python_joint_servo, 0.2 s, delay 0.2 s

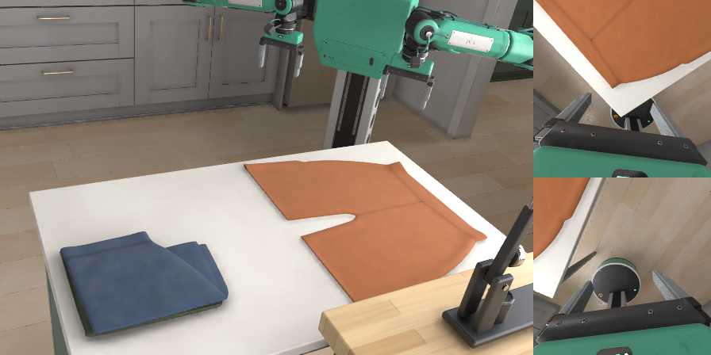R joints 98 43 -82 119 -79 98 -103, 476 -156 215, 0 0 -100, 0 -100 0, 110. L joints 107 51 -92 108 104 -97 58, 538 245 243, 0 0 -100, 0 -100 0, 110. Torso joints 563. Base. Camera 2134 390 885, -81 -26 -53, -37 92 12
right.servo_j([1.702, 0.749, -1.436, 2.077, -1.378, 1.718, -1.791])
right.gripper.move(0.110)
left.servo_j([1.869, 0.887, -1.604, 1.893, 1.813, -1.696, 1.019])
left.gripper.move(0.110)
torso.move(0.563)
base.move(0.000, 0.000, 0.000)

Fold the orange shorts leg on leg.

base.move(0.074, -0.106, 0.229)
